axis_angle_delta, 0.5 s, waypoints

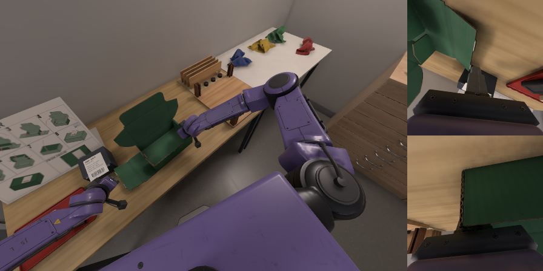R 564 -128 25, 55 15 -82, -32 95 -4, 14. L 440 241 63, 61 -2 -79, -31 91 -26, 0. Base. Camera 111 -31 692, 48 -24 -84, -45 -89 0

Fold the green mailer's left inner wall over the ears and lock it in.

right position: 0.1 -0.3 -0.4; rotation: -0.72 -0.69 -0.04 1.0; gripper: 1.1
left position: 0.0 0.2 -0.7; rotation: -0.92 -0.39 -0.08 0.6
base: 0.0 0.0 0.0
